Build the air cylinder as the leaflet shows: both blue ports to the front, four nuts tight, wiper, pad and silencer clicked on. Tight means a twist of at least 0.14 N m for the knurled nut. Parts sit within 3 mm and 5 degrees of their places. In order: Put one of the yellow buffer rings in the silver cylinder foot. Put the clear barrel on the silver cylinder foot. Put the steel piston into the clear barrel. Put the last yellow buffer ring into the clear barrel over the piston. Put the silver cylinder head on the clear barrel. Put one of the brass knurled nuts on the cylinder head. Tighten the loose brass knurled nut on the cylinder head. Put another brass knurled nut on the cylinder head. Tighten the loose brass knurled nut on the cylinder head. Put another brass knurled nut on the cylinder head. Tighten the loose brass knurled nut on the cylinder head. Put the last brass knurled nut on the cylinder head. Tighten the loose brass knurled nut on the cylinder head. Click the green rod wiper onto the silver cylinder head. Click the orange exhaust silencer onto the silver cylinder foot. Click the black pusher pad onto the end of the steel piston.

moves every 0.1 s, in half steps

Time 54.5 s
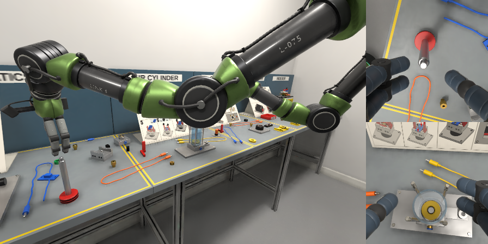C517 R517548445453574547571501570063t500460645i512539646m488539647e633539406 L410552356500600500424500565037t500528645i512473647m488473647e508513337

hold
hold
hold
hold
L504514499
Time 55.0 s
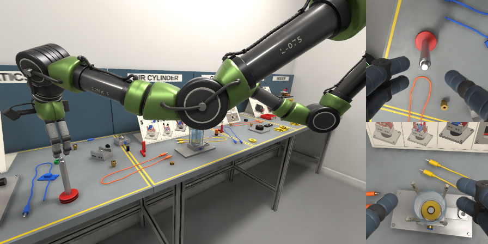C517 R517548445453574547571501570063t500460645i512539646m488539647e633539406 L410553356500600500424500565037t500528645i512473647m488473647e509514337

L504530499
L504544499
L502548499
L502546499500498500500
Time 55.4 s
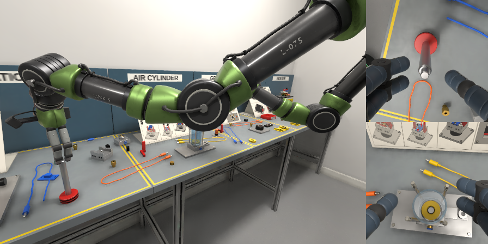C517 R517548445453574547571501570063t500460645i512539646m488539647e633539406 L410559356500600500424500565037t500528645i512473647m488473647e509515337

L502536499
L502522499
hold
hold
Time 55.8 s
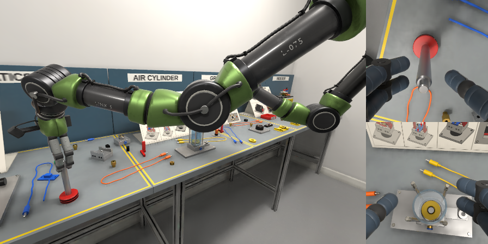C517 R517548445453574547571501570063t500460645i512539646m488539647e633539406 L410564356500600500424500564037t500528645i512473647m488473647e510515337

hold
L504498499
hold
Lt500496500i500504500m500504500
Lt500495500i500505500m500505500
Li500505500m500505500
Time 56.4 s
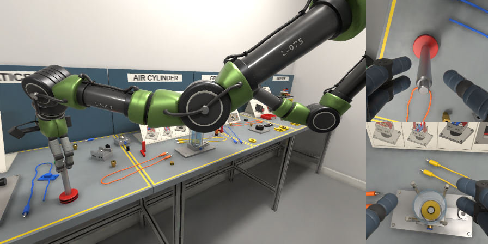C517 R517548445453574547571501570063t500460645i512539646m488539647e633539406 L410565356500600500424500564032t500525645i512476647m488476647e510515337

Lt500495500i500505500m500505500
Lt500495500i500505500m500505500
Li500505500m500505500
Lt500495500i500505500m500505500
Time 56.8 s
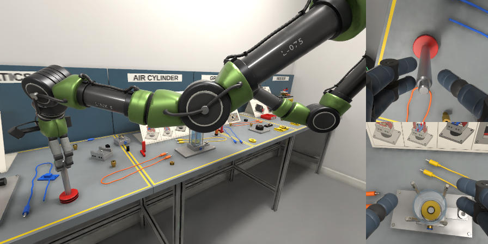C517 R517548445453574547571501570063t500460645i512539646m488539647e633539406 L410565356500600500424500564021t500520645i512482647m488482647e510515337

Lt500496500i500505500m500505500
Lt500495500i500505500m500505500
Lt500495500i500505500m500505500
Lt500495500i500505500m500506500
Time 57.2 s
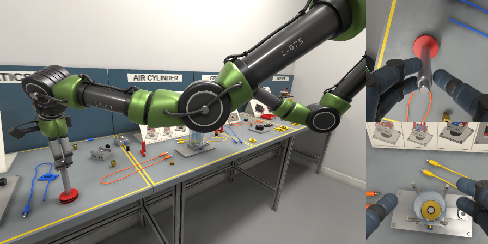C517 R517548445453574547571501570063t500460645i512539646m488539647e633539406 L410565356500600500424500564010t500514645i512487647m488487647e510515337

Lt500495500i500505500m500500499
Lt500501500i500505500m500500499
Lt500499500i500501500m500503499
L502492499t500491496i500506497m500510497
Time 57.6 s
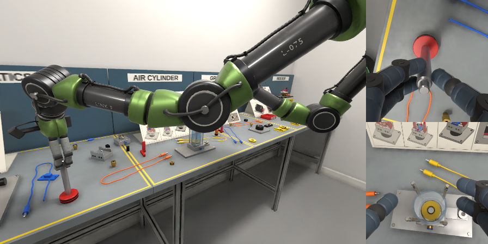C517 R517548445453574547571501570063t500460645i512539646m488539647e633539406 L410564356500600500424500564007t500513646i512491647m488487647e510515337

L502478499t500484493i500510495m500514495
L502460499t500484493i500510495m500514495
L502446499t500484493i500509496m500515494
L504446499t500483492i500509496m500518493
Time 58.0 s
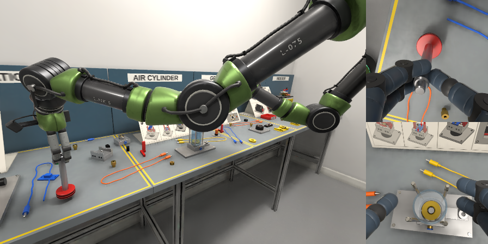C517 R517549445453575547571501570063t500460645i512539646m488539647e633539406 L410559356500600500424500564001t500509645i512497644m488487648e509515337

L504458499t500483491m500521491
Lt500482490m500523489
L504486499t500482490i500505498m500524489
hold
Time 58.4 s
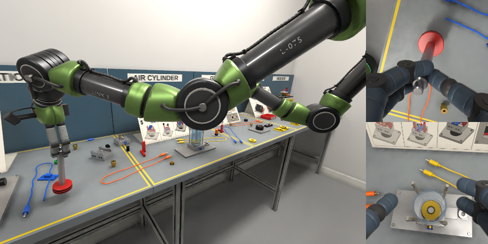C517 R517549445453574547571501570063t500460645i512539646m488539647e633539406 L410556356500600500424500564000t500508644i512498644m488486648e509514337

hold
hold
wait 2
Lt500483491i500503499m500525488
hold
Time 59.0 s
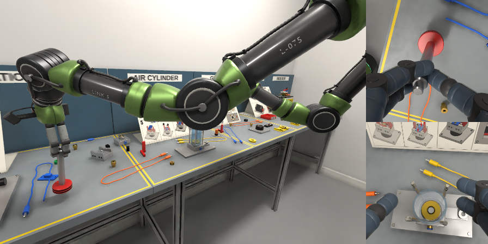C517 R517548445453574547571501570063t500460645i512539646m488539647e633539406 L410556356500600500424500564000t500508644i512498644m488486648e509514337

hold
R524494506502502499500t500505500i500495500m500495500 L516474506500504500500
R551488511504504501500 L527450515500508500500
R585482522506506500500t500505500i500495500m500495500 L548422530500514500500
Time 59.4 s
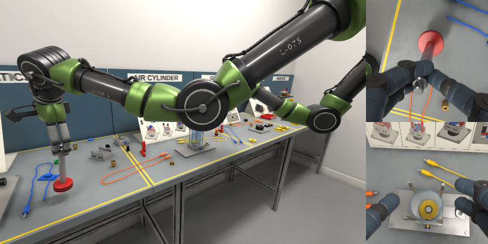C517 R520548446453574548572500570057t500463645i512536647m488536647e635540406 L411553357500600500425500566000t500508644i512498644m488486648e509515337

R609478528508508498500i500498500 L564406545499518498500
R628480535510508497500t500508499i500494499m500494499 L582404563499520498500
R637484537512510497500t500502500i500498500m500498500 L594412576501520496500
R640496540512510497500t500507499i500494499m500494499 L601426586501520496500i500502499m500526487
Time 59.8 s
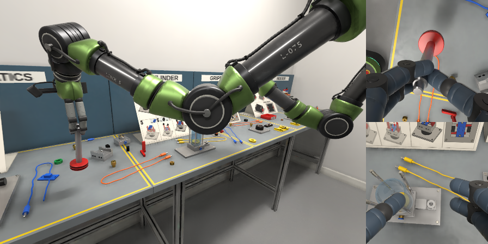C517 R538545451456572553574496567046t500469645i512532646m488532646e647544404 L422539365501600500432501573000t500508644i512498644m488486648e513518341

R640506540512512497500t500497501i500501501m500501501 L605436594501520496500
R640520542510510497500m500502500 L608448597499520496500
R638532543510510497500 L611456600499520496500
R634546542508510498500 L611462602501518496500
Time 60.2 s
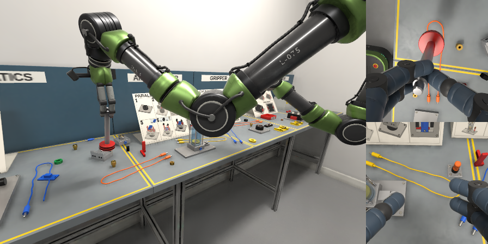C517 R560547458459570559578492562049t500466646i512532647m488532647e663548398 L439531380502600499440502580000t500508644i512498644m488487648e518522348

R630556541508510498500 L610464605501518496500
R623566541508510498500 L610464605501518496500
R619574542508508498500 L610464605501520496500i500501500m500527486
R617580540508508498500 L610464605501520496500
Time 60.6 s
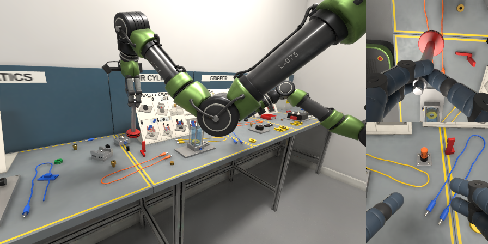C517 R580557465463567564581489558050t500466646i512532647m488533646e678549389 L456525396504600499448502586000t500508644i512498644m488487648e524525356

R617582540506508498500 L611466602501520496500
R612580538506508498500 L611464602501520496500
R605574535506508498500 L611464602501520496500
R589562529506508498500 L609464603501518496500
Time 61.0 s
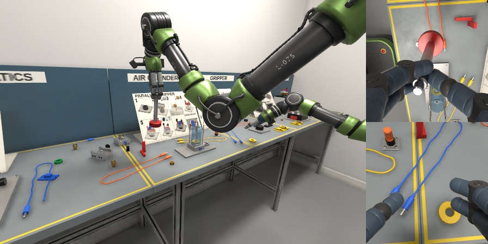C517 R597570471466566567583487555050t500466646i512532647m488533646e686547378 L473520413506600499458503591000t500508644i512498644m488487648e529525365

R570548522 L609466603499516498500
R545530514 L611468602499516498500
R525516508502502499500 L613472602499518498500
L616478599497532497500
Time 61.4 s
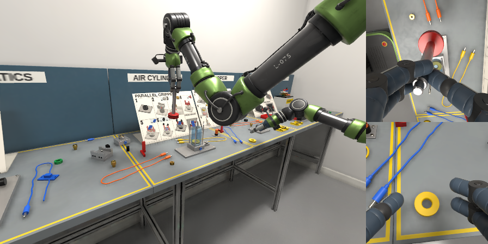C517 R606576474468565569584485553050t500466646i512532647m488533646e687546373 L490516429507600498467504594000t500508644i512498644m488487648e535524375

R504500499 L617486594495548495500
L617502584493562496500i500500501m500527485
L611518571493564496500
L589532552493560496500
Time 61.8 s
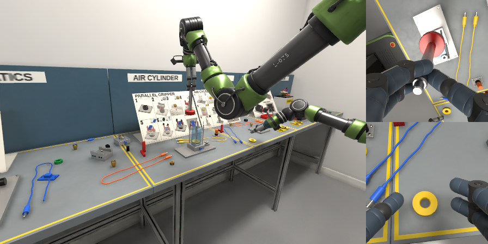C517 R606577474468564570584485552050t500466646i512532647m488533646e687546372 L509516443507599492495508600000t500508644i512498645m488487647e541522383

L563538534495550495500m500525487
L536530517497532497500
hold
L506506500499506498500
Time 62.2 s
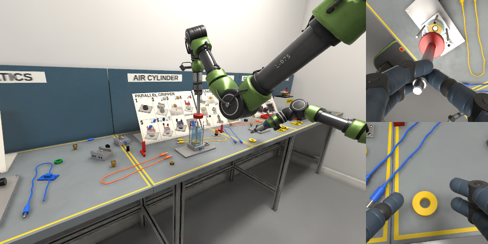C517 R607577474468564570584485552050t500466646i512532647m488533646e687546372 L517521448506599488517511598000t500508644i512498645m488487647e545523385

hold
Lm500526486
hold
hold
L501496498
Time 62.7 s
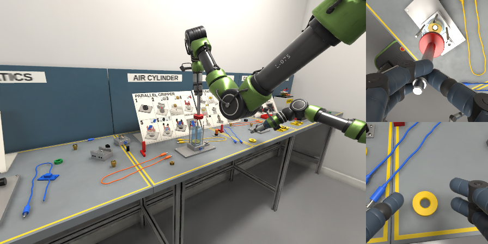C517 R606577474468564570584485552050t500466646i512532647m488533646e687546372 L517522448507599487518511598000t500508644i512498645m488487647e545523385

L499496496
R499498498
hold
hold
hold
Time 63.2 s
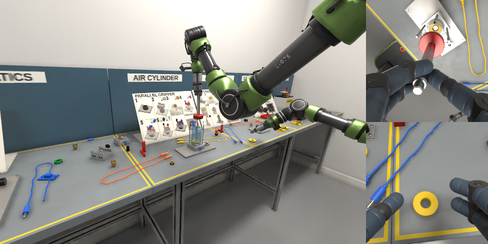C517 R606577474468564570584485552050t500466646i512532647m488533646e687546372 L516522447507599487518511598000t500508644i512498645m488487647e545523385

L499502498499502502500
L498510501499502504500
L498524501
L500536500499500504500
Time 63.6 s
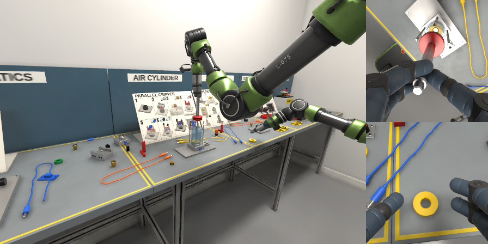C517 R606577474468564570584485552050t500466646i512532647m488533646e687546373 L516524448505599487518512598000t500508644i512498645m488487647e546524384

L499552498t500484492i500499501m500527485
L501564498
L501574498
L501576498
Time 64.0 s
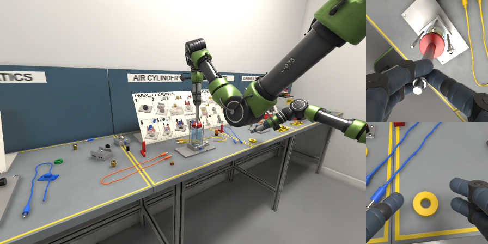C517 R606577474468564570584485552050t500466646i512532647m488533646e687546373 L516535448504599486518513598000t500508644i512498645m488487647e548528381

L501578498
L501576498
L501568498
L501558498
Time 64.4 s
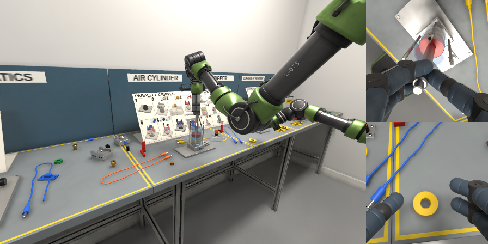C517 R606577474468564570584485552050t500466646i512532647m488533646e687546373 L516547448504599486518513598000t500508644i512498645m488487647e552532376

L501544498
L502532499
L502518499
hold
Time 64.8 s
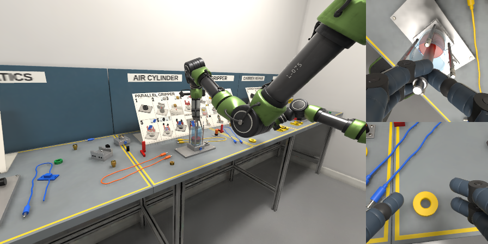C517 R606577474468564570584485552050t500466646i512532647m488533646e687546373 L516552448504599487518512598000t500508644i512498645m488487647e553534374

hold
hold
Lt500492497m500514494
Lt500500501i500500501m500501500
L501498498t500501500i500498500m500499500
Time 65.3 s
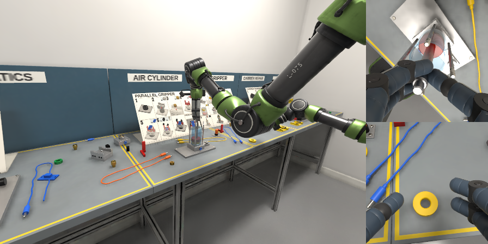C517 R606577474468564570584485552050t500466646i512532647m488533646e687546373 L516552448504599487518512598000t500509645i512498645m488486648e553534374

L501494498t500502500i500497500m500498500
L501472498t500504499i500495500m500497499
L501448498t500509500i500485501m500494499
L501432498t500512500i500480501m500492498
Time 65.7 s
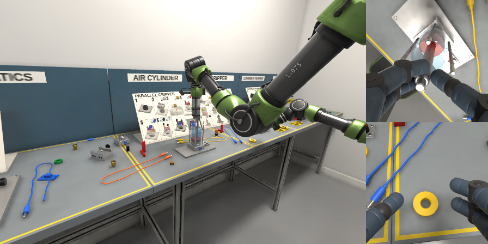C517 R606577474468564570584485552050t500466646i512532647m488533646e687546373 L516549448504599487518512598010t500514644i512492645m488481647e553533375

L502432499t500508501i500481501m500495499
L502450499i500492501m500499500
Li500499501
Lm500502500
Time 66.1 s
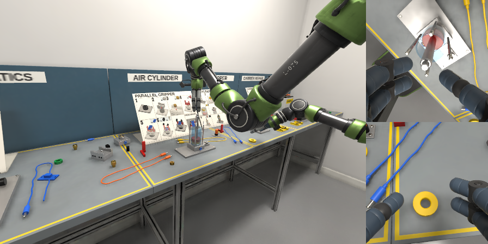C517 R606577474468564570584485552050t500466646i512532647m488533646e687546373 L516541448504599487518512598028t500522645i512477647m488477647e551530378

L501494498i500502500
hold
hold
R502512499
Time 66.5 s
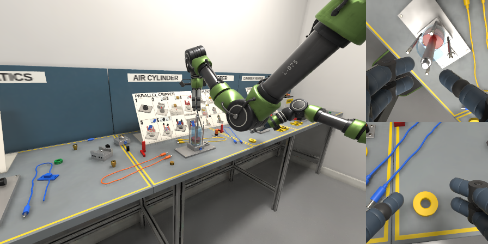C517 R606577474468564570584485552050t500466646i512532647m488533646e687546373 L516540448504599487518512598026t500522645i512478647m488478647e550530378

R501524502498500499500
R501532502496500499500
R501530502496500499500
R502522499498500499500
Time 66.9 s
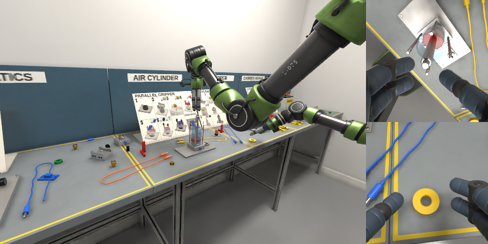C517 R606581475468566568584485553050t500466646i512532647m488533646e686546373 L516540448504599487518512598026t500522645i512478647m488478647e550530378

hold
hold
hold
hold
R499514504
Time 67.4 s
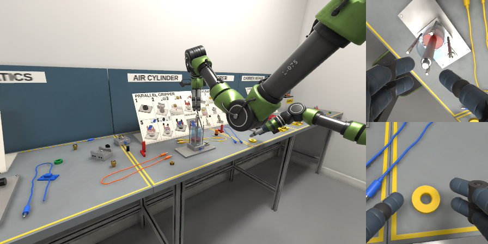C517 R606582474469566568584485553050t500466646i512532647m488533646e686546373 L516540448504599487518512598026t500522645i512478647m488478647e550530378

R497528511
R494540516
R493546519
R492542517
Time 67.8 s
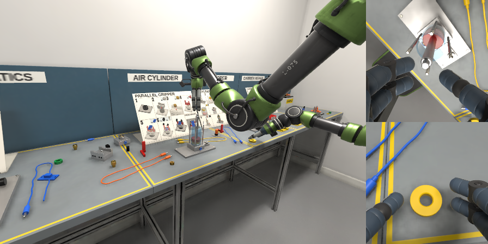C517 R605588477469566568584485553050t500466646i512532647m488533646e685547375 L516540448504599487518512598026t500522645i512478647m488478647e550530378

R495534514
R498522507498500499500
hold
R500504500
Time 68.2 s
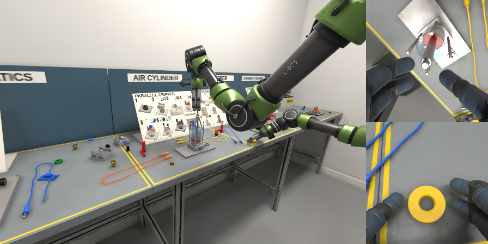C517 R605592479469567568584485553049t500466645i512532647m488533646e683547377 L516540448504599487518512598026t500522645i512478647m488478647e550530378

hold
hold
Rt500505500i500494499m500492500
Rm500489500
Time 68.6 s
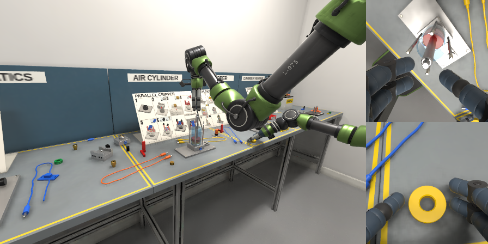C517 R604592479469567567584486553045t500468645i512530647m488530646e683547377 L516540448504599487518512598026t500522645i512478647m488478647e550530378

R502504499502500499500m500495500
Rt500505500i500495500m500495500
Rt500505500
Rt500501500i500499500m500499500
R502502499499500498500t500502499m500497499
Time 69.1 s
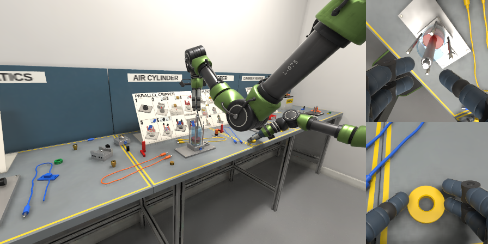C517 R604592479469566568584486553036t500472646i512525646m488525647e683547377 L516540448504599487518512598026t500522645i512478647m488478647e550530378

Rt500506498i500498499m500495498
Ri500497499
Rt500506499i500496499m500494499
R501498498m500493499
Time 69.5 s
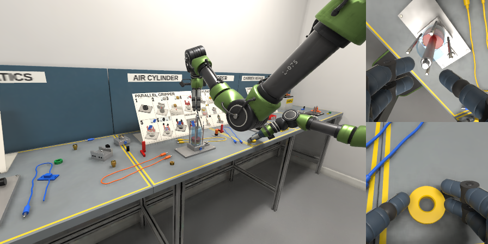C517 R604592479469567568584485553034t500473645i512522645m488525646e683547377 L516540448504599487518512598026t500522645i512478647m488478647e550530378

hold
Rt500506499
R502496499t500503500i500501501m500494499
R502486499t500501500i500502501m500495499
R502470499
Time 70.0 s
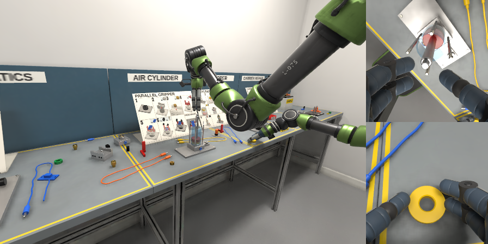C517 R605592479469567568584485553034t500473645i512522646m488526647e683547377 L516540448504599487518512598026t500522645i512478647m488478647e550530378

R501458498
R501454498
R501460498
hold
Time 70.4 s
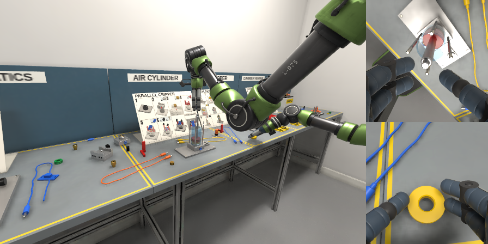C517 R605585479469567568583485553035t500472645i512523646m488525647e683547377 L516540448504599487518512598026t500522645i512478647m488478647e550530378

hold
R502494499
hold
hold
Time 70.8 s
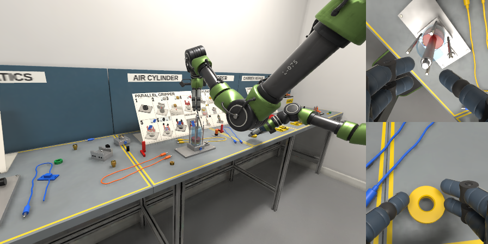C517 R605584479469567568584485553035t500472645i512523646m488525647e683547377 L516540448504599487518512598026t500522645i512478647m488478647e550530378

hold
R492480486 L492484488504504507500
R480458472 L482468472509508516500
R466430453 L468454443513514525500
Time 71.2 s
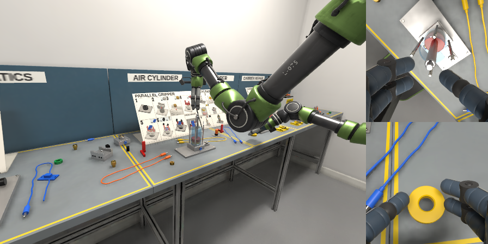C517 R603580477469567568584485553035t500472645i512523646m488525647e684547377 L514537446499599489520511597026t500522645i512478647m488478647e550531377

R456410439 L460452414517518533500
R449396429 L457464389518518536500
R446390424 L459482374518518536500
R446390424 L461500366518518534500
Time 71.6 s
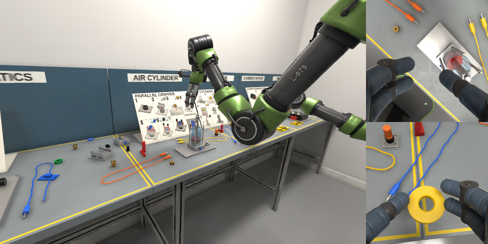C517 R595564466469567568583485553035t500472645i512523646m488525647e687547379 L506532429480598501528505596026t500522645i512479647m488478647e552537367

R449394429 L458514364515518533500
R458410439 L453528368515518533500
R468430453 L446540374517520533500
R481456470 L443556383517522531500
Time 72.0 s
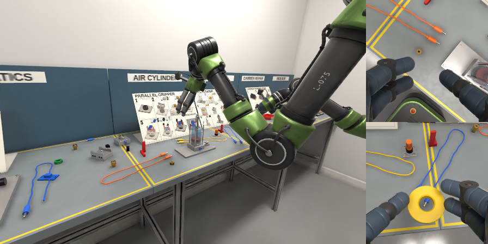C517 R588551457469567568583485553035t500472645i512523646m488525647e685548384 L498537409463592514538501592026t500522645i512479647m488478647e559544349

R491476484 L445568391517522531500
L457576398516520529500
L473578402515518525500
L487566416512514522500
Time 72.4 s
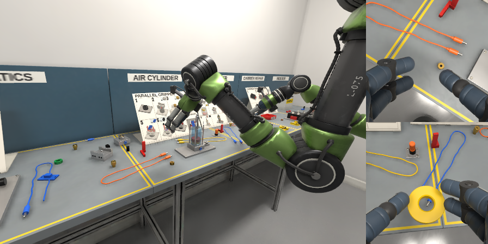C517 R587549455469567568583485553035t500472645i512523646m488525647e684548386 L490549393453584527548499588026t500522645i512479647m488478647e573548335

L496552435509512516500
L501532460
hold
hold
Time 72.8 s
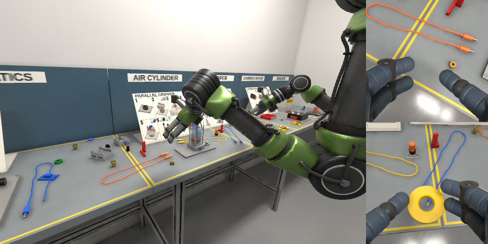C517 R587549455469567568583485553035t500472645i512523646m488525647e684548386 L490554387450581531552499585026t500522645i512479647m488478647e582549331

hold
hold
hold
B501503497
B503513487
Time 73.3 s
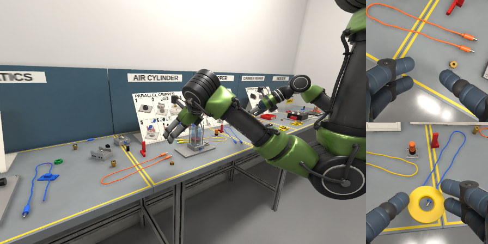C517 R587549456469567568584485553035t500472645i512523646m488525647e684548386 L490554387450581531552500585026t500522645i512479647m488478647e582549331

B507527472
L495502495 B511539459
B514549449
B516555443
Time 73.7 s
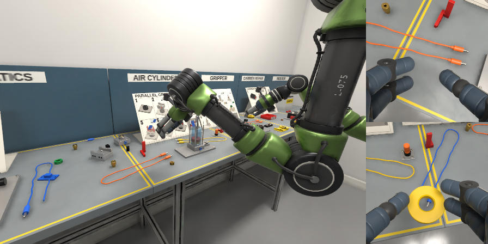C517 R585549456477567571589485543035t500472645i512523646m488525647e673548376 L481554398453580537561500579026t500522645i512479647m488478647e565549333

B517556441
B516553443
L505498503501500502500 B514547449
B511538459
